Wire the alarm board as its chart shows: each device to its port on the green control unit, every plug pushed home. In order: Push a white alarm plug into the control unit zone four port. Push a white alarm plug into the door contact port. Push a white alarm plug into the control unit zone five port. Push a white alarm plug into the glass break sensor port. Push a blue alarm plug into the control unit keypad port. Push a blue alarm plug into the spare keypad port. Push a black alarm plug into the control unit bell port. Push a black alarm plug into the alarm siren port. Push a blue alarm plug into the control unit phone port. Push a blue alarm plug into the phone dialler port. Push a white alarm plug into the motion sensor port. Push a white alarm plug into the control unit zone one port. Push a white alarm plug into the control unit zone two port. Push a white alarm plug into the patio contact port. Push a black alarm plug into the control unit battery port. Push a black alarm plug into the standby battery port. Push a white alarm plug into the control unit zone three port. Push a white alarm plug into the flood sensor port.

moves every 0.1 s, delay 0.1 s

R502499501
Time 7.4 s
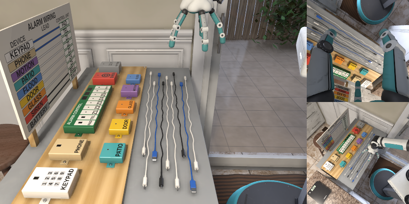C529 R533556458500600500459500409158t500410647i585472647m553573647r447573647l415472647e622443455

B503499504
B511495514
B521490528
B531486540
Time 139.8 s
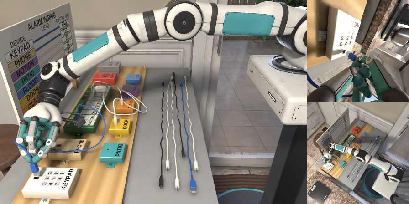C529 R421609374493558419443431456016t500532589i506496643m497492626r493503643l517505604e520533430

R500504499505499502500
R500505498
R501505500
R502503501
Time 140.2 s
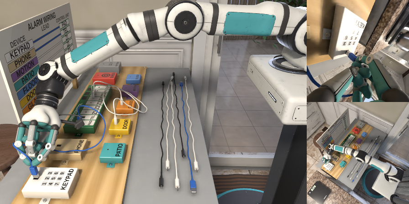C529 R420612374492562422445432451016t500532588i506496643m497492626r493503643l517505604e520534429

R502502501504501500500
R502502501509501500500
R502502500511501500500
R502503500510501499500
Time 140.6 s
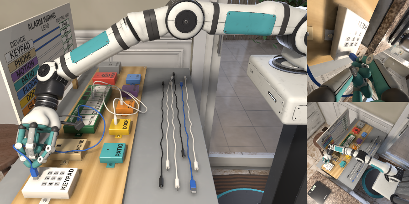C529 R420613374492567426445435447016t500532588i506497643m497492626r494504643l517505604e520532427

R502502500507501499500
hold
hold
hold
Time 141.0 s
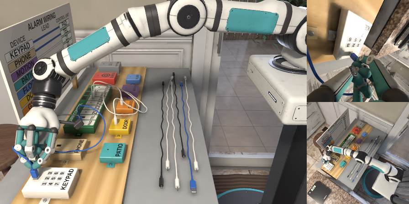C529 R420613374491574433444441442015t500532588i506497643m497492626r495504643l517505604e521529425

R502504502
R502507502
R502510502
R503512502
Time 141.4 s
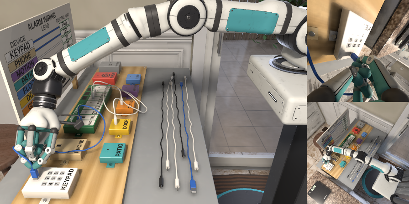C529 R420614374491574433444441442015t500532588i507499643m497492626r496505643l517505604e521530426

R503513502r509488490
R503513501
R504513500i484502489
R504514500i484502489r508487490
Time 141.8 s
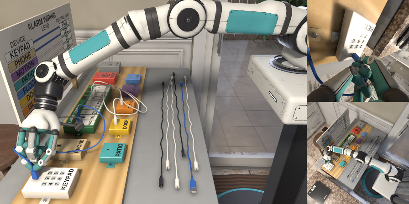C529 R420616375490574433444440442016t500532588i509501643m497492626r497507643l517505604e520532426

Ri484502490r508487490
R504512499
R503508498
R503503497
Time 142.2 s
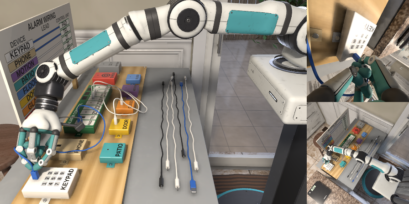C529 R420616375490574433444440442017t500532588i509502643m497492626r498508643l517505604e520532426

R502500497
R502498498
R502498499
Ri487505491r511491491
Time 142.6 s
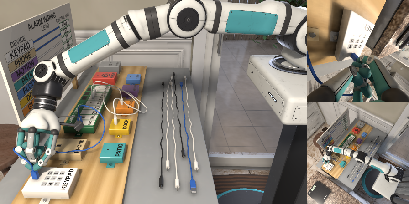C529 R420615374491574433444441442015t500532589i507498643m497492626r495504643l517505604e520531425

hold
hold
Ri508497501r495507501
hold
hold
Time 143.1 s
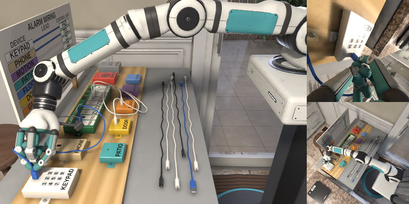C529 R420615374491574434444441442017t500532588i509497643m497492626r493505642l517505604e520531425

Ri507498502m491492486r494508503
Ri502500502r499504503
Ri500501502r501501502
Rr503499501
